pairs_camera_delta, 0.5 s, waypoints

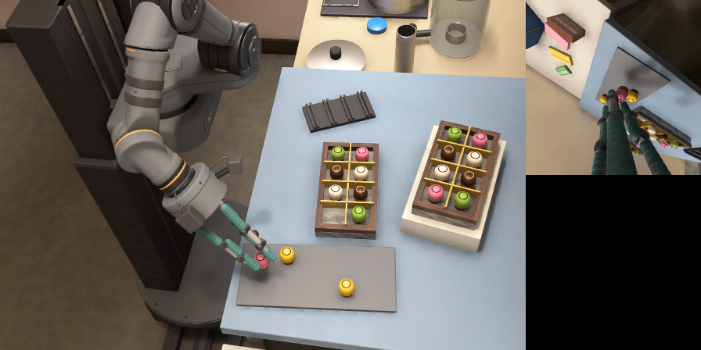R -3 143 1154, 67 65 36, -59 17 79, 28. Base. Camera 1947, -12 -59 -80

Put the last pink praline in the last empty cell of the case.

position x=+108 y=-89 z=+35 rotation rx=+0.1 ry=+0.0 rz=-0.3 grip=-1 | base forward=+0 left=+0 turn_left=+0.0
